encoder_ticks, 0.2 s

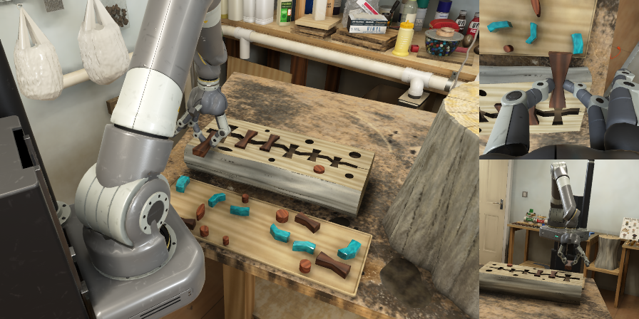R joints -30 33 22 103 -26 53 -80, 417 413 165, -4 5 -100, -54 84 6, 12, tips 0 -20 175, 30 108 170, 0 16 177, -30 106 170. Torso joints 843. Base. Camera -34 -510 794, 43 70 -57, 85 -52 0
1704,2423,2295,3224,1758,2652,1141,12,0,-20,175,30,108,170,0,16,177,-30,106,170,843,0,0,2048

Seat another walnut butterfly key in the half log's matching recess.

1685,2505,2281,3076,1718,2729,1101,0,0,-11,172,30,108,170,0,3,173,-30,98,175,843,0,0,2048
